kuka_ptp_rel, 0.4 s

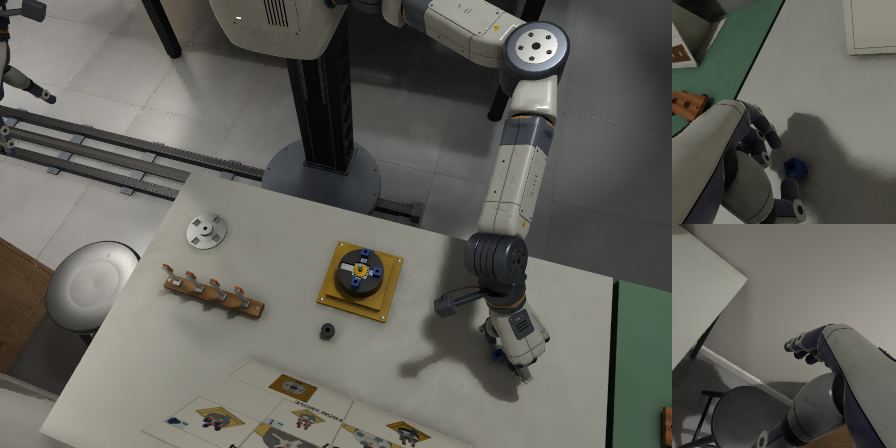R joints 96 58 -68 112 -106 91 -129, 541 -253 290, 0 0 -100, 100 0 0, 96, tips 15 -12 123, 21 106 124, 4 106 125, -13 107 122, -28 104 102. L joints 90 67 -110 69 61 -52 67, 606 614 26, 0 0 -100, -67 -75 0, 20, tips 17 -23 106, 17 -71 107, 6 -43 74, -10 -40 66, -21 -39 59. Torso joints 625. Camera 850 448 834, -44 -21 -87, -32 94 -7

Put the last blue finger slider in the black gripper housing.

L: PTP_REL {A1 -1.12, A2 -0.41, A3 -0.02, A4 -0.52, A5 -0.32, A6 0.93, A7 0.69}
L: GRIP(12.3)
L: SET_thumb({thumb_x 1.1, thumb_y -5.0, thumb_z 0.0})
L: SET_index({index_x 1.2, index_y 5.4, index_z -0.1})
